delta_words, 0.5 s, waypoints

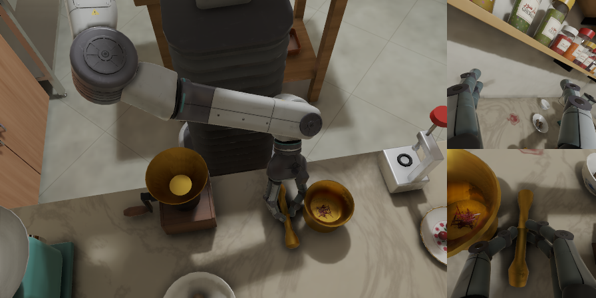R 105 806 269, 0 74 -67, -93 -25 -27, 9, tips 0 -14 145, 12 14 146, -12 11 146. L 409 305 211, -31 7 -95, -88 -40 26, 126, tips 0 75 145, 12 -74 147, -12 -74 147. Camera 1685, -4 88 48, 100 5 0

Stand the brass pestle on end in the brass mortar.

R left 10 up 40 away 20 tipaway 1 cw 7 tipright 10 close 9t500517492i500485494m500487494 L down 1 tipaway 0
